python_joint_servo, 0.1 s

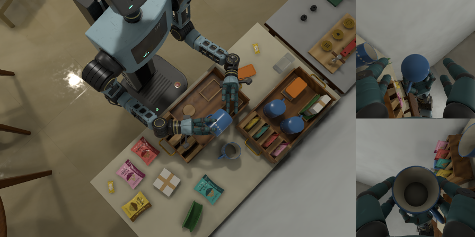R joints -10 0 0 123 68 -43 118, 514 -99 1004, 77 63 6, 9 -1 -100, 68, tips 19 -41 131, 19 43 131, -19 43 131, -19 -41 131. L joints 0 -5 -2 102 -84 56 -105, 515 24 997, 50 -82 27, -42 4 91, 100, tips 19 58 131, 19 -58 131, -19 -58 131, -19 58 131. Torso joints 682. Base. Camera 483 -275 2021, -10 11 -99, 78 62 -1
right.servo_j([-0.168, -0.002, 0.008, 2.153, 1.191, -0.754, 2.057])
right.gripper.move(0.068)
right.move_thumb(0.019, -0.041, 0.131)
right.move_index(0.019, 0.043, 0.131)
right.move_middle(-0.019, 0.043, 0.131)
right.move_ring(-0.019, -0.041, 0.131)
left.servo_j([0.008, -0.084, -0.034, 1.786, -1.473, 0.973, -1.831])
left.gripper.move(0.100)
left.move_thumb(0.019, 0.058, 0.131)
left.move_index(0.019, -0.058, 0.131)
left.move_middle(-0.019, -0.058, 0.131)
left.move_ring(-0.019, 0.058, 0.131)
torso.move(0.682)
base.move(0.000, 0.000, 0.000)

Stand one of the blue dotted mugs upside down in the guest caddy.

right.servo_j([-0.166, -0.002, 0.008, 2.151, 1.193, -0.753, 2.054])
right.gripper.move(0.053)
right.move_thumb(0.019, -0.026, 0.130)
right.move_index(0.019, 0.022, 0.129)
right.move_middle(-0.019, 0.022, 0.129)
right.move_ring(-0.019, -0.023, 0.129)
left.servo_j([0.029, -0.129, -0.106, 1.761, -1.526, 0.917, -1.835])
left.gripper.move(0.099)
